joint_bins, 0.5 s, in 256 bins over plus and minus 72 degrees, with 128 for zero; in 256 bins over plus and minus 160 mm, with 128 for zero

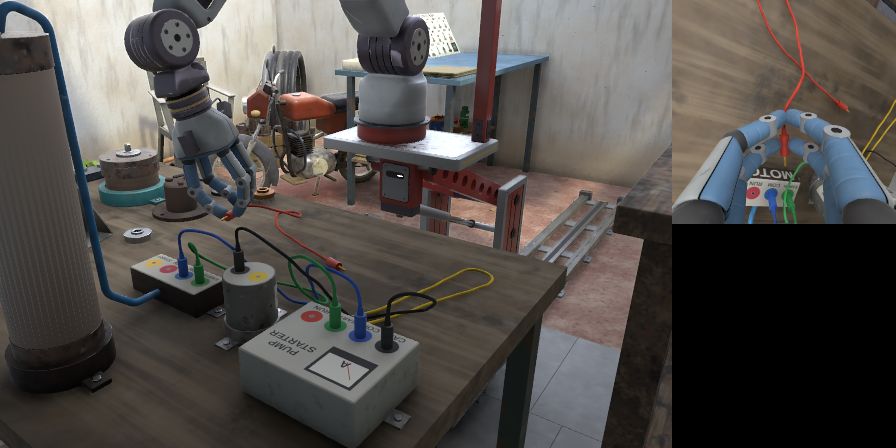R joints -3 44 88 12 63 -116, 844 73 96, -25 18 -95, -34 91 26, 0, tips 18 -3 147, 18 9 148, -18 12 146, -18 -12 146. Torso joints 421. Camera 1405 702 395, -73 -57 -38, -61 80 -1

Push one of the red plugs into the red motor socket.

138 128 127 154 137 134 0 128 128 127 128 128 128 128 128 128 128 128 128 128
